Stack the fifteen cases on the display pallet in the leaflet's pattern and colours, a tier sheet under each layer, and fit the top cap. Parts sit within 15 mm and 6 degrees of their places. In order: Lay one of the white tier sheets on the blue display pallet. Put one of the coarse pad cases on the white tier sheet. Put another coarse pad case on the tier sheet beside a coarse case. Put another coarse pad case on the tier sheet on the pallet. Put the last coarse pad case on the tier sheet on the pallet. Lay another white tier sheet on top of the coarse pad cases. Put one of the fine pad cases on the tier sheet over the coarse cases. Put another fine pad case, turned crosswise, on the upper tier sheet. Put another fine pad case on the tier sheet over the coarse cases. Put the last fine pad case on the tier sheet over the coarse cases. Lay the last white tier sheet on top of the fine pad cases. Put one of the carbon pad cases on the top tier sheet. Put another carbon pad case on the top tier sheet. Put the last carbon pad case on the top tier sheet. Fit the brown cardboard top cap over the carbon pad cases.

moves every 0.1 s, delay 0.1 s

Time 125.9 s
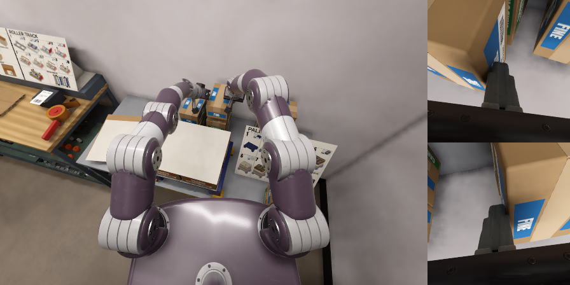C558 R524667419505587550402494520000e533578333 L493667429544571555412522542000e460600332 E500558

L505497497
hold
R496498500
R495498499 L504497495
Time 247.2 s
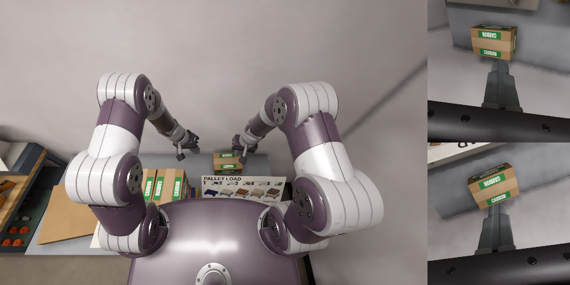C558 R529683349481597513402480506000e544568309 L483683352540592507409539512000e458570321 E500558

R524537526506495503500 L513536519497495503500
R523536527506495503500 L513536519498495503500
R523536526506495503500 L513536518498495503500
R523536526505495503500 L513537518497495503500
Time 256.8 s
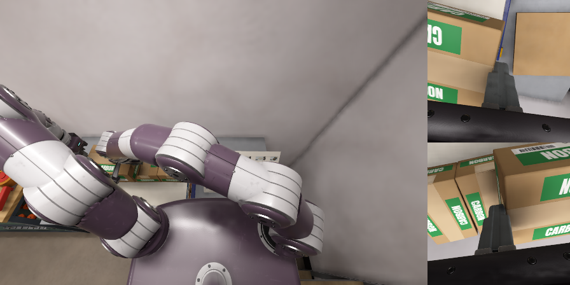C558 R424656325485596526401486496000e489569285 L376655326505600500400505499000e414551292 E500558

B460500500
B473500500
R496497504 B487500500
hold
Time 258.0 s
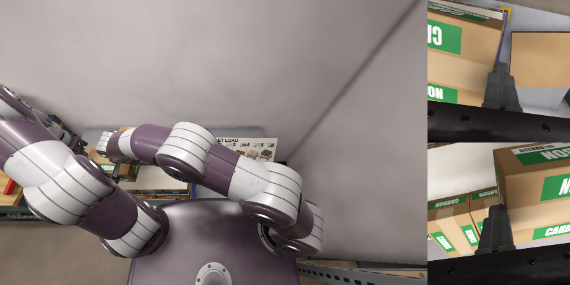C558 R424656325485596525401486496000e489569287 L376655326505600500400505500000e415551294 E500558

hold
hold
hold
R497501499501498503500 L510506495500498497500
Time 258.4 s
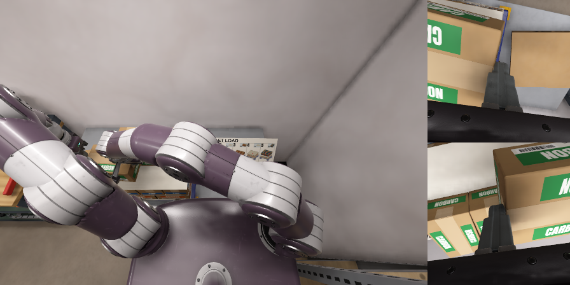C558 R424656325485596525401486496000e489569287 L376655325505600500400505500000e415551293 E500558

R499507500501496503500 L512513493500497497500
R499515501 L512522493500497498500
R498522501501497503500 L511528495
R497527500 L509532496499499497500
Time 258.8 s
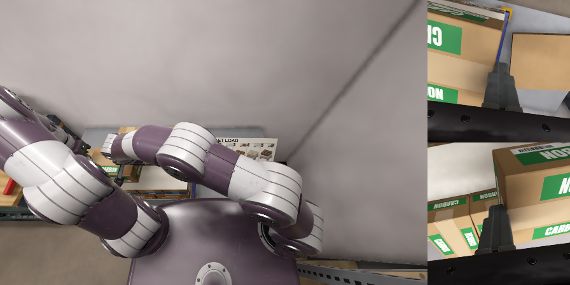C558 R425662325484596525401486493000e488572288 L377662324504600501400504496000e412555295 E500558

R495528500 L508533497499499497500
R495528500 L507532497
R495526501 L508530497
R495520501 L508524498
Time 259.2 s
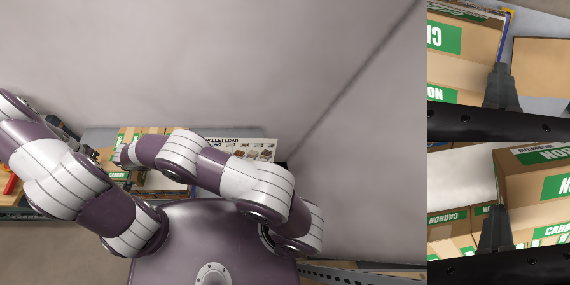C558 R425676325484596525401486492000e485580289 L378676324505600501400505496000e407563299 E500558

R495513500 L508517498
R495505500 L508509497
hold
hold
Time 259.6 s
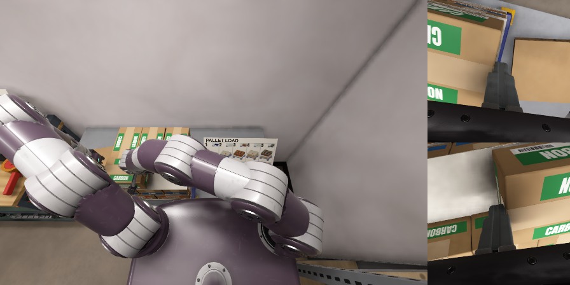C558 R426682325484596525401486492000e484583290 L378682324505600501400505496000e405566300 E500558

R495496499
hold
R494497501 L507502499
R494498502 L507505500
R494500502 L507507500
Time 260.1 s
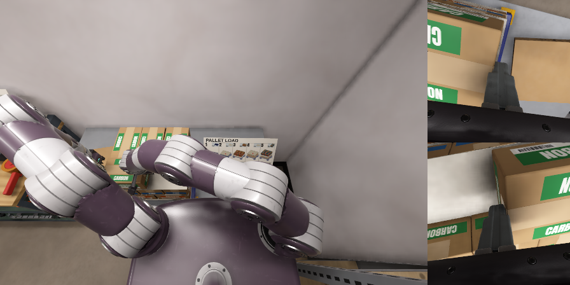C558 R425683326484595525401486492000e484583290 L378683325505600501400505496000e405567301 E500558

R495502501 L507508498
R497500500 L504505497
R500497500 L501501497
R502497499 L497500497
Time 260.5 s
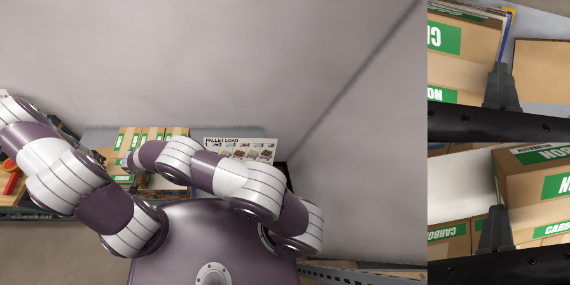C558 R425684326483595525402485491000e484584290 L377685325505600501400506495000e404569301 E500558

R504496499 L495498497
R504488499 L496489498
R505479500500500500500 L499479498
R508470499499501499500 L504470498
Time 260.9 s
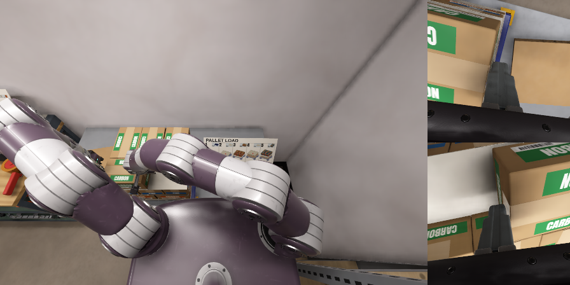C558 R427680326481595525402483491000e487579290 L376682325507600500400507495000e404567300 E500558

R513467499498501498500 L511467499500500499500
R526475498496501497500 L523475499499501496500
R539486498494502495500 L535486499499501494500
R550494499492502493500 L546494499498501493500
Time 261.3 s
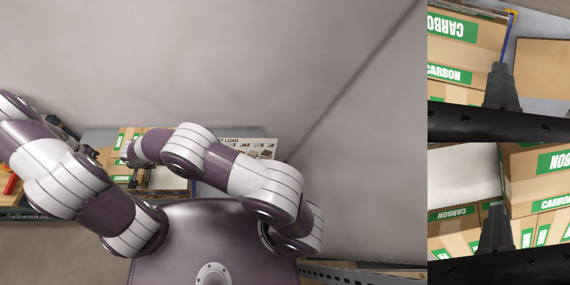C558 R434669326484596522401486493000e493569291 L382671324510599500401510496000e411559298 E500558

R557499499491502493500 L553498499497500493500
R559500499491501494500 L556500499497500493500
R560501498490501494500 L557501498497501493500
R560501498490501495500 L557501498496501494500
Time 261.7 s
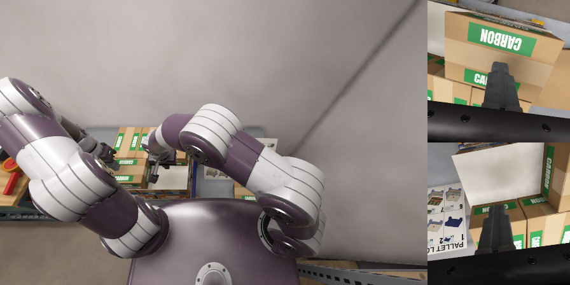C558 R458669326493599509400494496000e503561294 L404671324519598496402519496000e419555300 E500558

R559503498490501496500 L556502498495500494500
R558505498490501496500 L556504498494500495500
R558508498490501497500 L556507498494500496500
R557510498490501499500 L556509498493500497500
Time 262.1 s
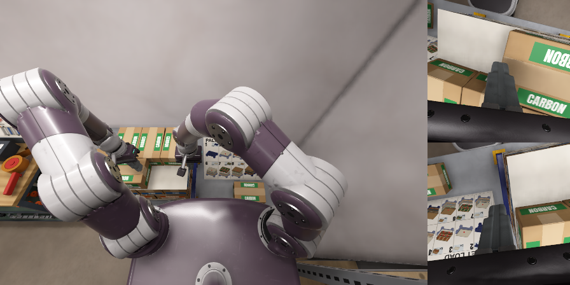C558 R482671325498600494400498498000e514558299 L428673324526596488403525495000e429555307 E500558

R557513497489501500500 L555511498493500498500
R556514497490501502500 L555511497493501499500
R556514498491502504500 L555511497494501500500
R556513497492502506500 L554511498495501502500
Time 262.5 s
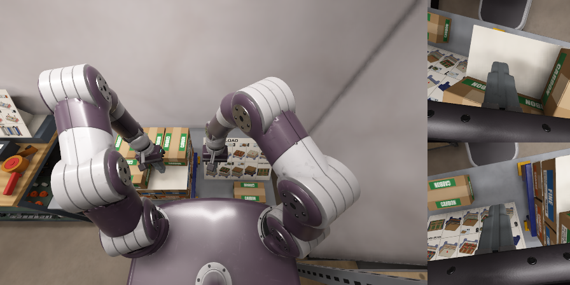C558 R506676324495598479400495500000e527560308 L451678324526594477404525493000e443559315 E500558

R555513496494502507500 L554512498496501503500
R554514497496503508500 L553512498498501502500
R553516497498504509500 L552513498499501502500
R550521497500504510500 L549518499499502502500
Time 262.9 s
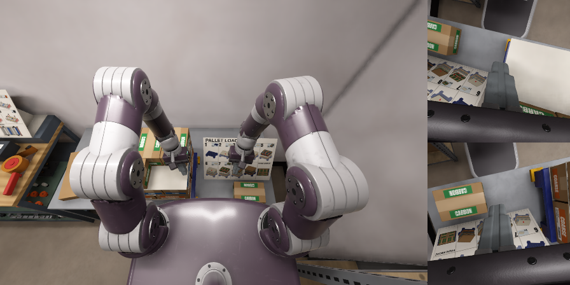C558 R528682324481594471402482505000e544565314 L473683324521593471402520494000e461564319 E500558

R547527497501504510500 L546524499499502502500
R541535497501504509500 L541532499499501502500
R536541497502503508500 L535538499499500501500
R533544497503502506500 L532542499499500501500
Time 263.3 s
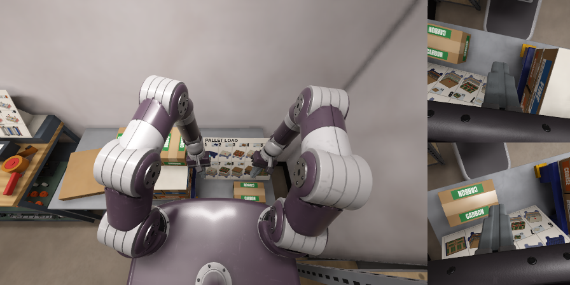C558 R547695323464589473407466511000e564580319 L492695324516594468401515496000e477577324 E500558

R531545497505502505500 L530544499500501501500
R531546498507502505500 L530544499
R531546498509502504500 L530544498502500499500
R531546497510502502500 L530545498503500499500
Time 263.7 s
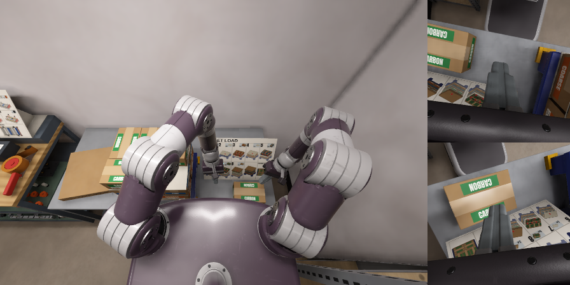C558 R560715323454587481411456511000e580600318 L506714323513593467401513497000e489596325 E500558

R531546497511501501500 L530545499504500498500
R529543498511500500500 L528542500504500498500
R526538499511501498500 L525538500504499497500
R520528499509501497500 L519529499504499497500
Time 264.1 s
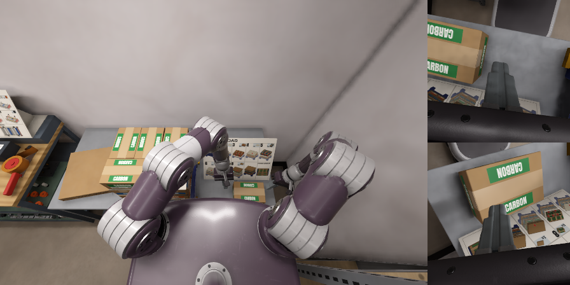C558 R573734323451587495413451505000e590618311 L518733323514594470401514498000e497615322 E500558

R513518498506500498500 L512519499
R506509499 L505509500
L501503500501500499500
hold
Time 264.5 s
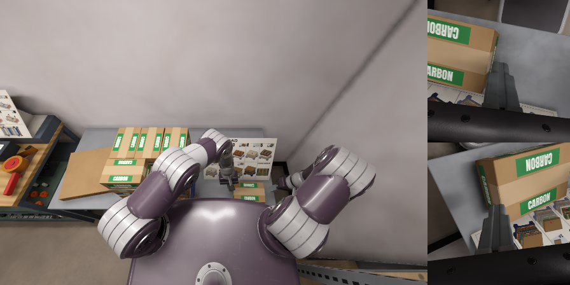C558 R578741323452588501412452502000e592624309 L523740324516595473401516498000e498620321 E500558

hold
R499508498 L499508499
R499517498 L499517499
R499524498500501500500 L499525500
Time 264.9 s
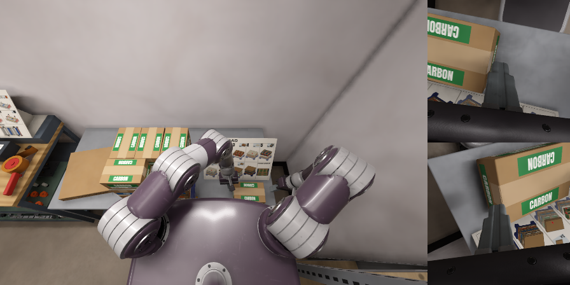C558 R578744323453588501412453502000e592627309 L523743324516595473401516498000e498624321 E500558

R499527498 L499528501
R499525498 L499526499
R498519498 L500519499
R494510499 L505510499
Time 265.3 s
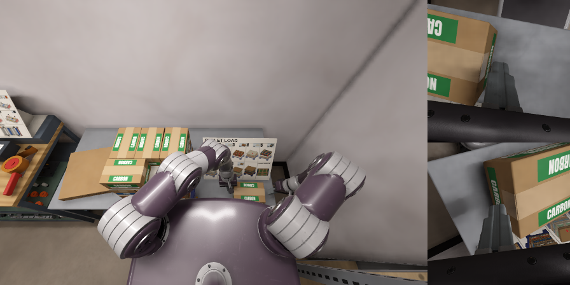C558 R578755322452588501412452503000e591639307 L523754324516595473401516498000e497636319 E500558

R489502499 L510503499
R487499499 L511500498
R488498500 L511498499
R492494500 L506494499
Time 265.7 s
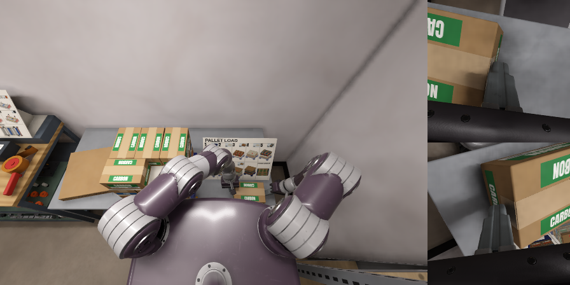C558 R574756323453588502412453502000e588638308 L527756323516595473401516498000e499638317 E500558

R492490497 L505489501501500499500
R493483497500500501500 L504482501
R493479497 L504478501
R494481497 L504479501
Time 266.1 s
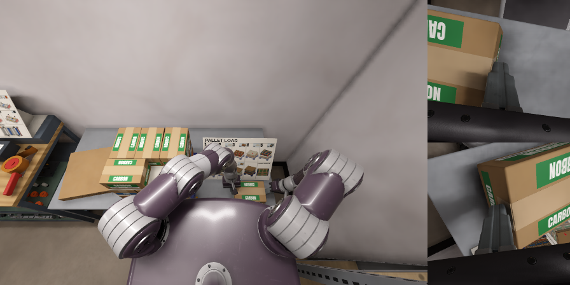C558 R573751323455589502411455502000e588631309 L527751323515595474401515498000e500631318 E500558

R494486497 L503484501
R493493497 L503491501
hold
R494499497 L504497502
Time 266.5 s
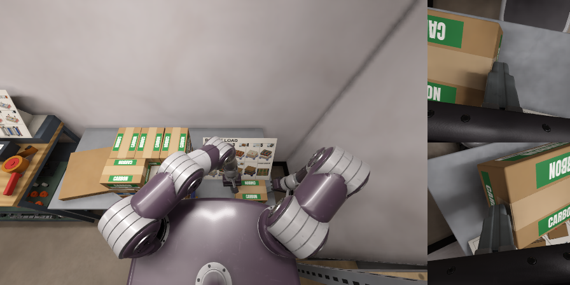C558 R573746323455589502411455503000e589628309 L527746323515595474401515498000e501627318 E500558

hold
hold
R489492497 L499490501
R483483498 L493481501
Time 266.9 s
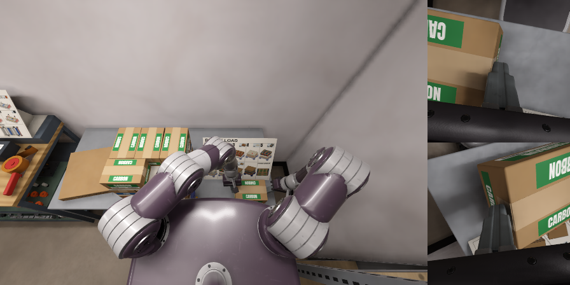C558 R573746323454589502411454503000e588626309 L527746323515595474401515498000e501626319 E500558

R476472498 L485470502
R470462497 L479461501500500499500
R466456498 L476454501
R464453498 L474451500499500500500
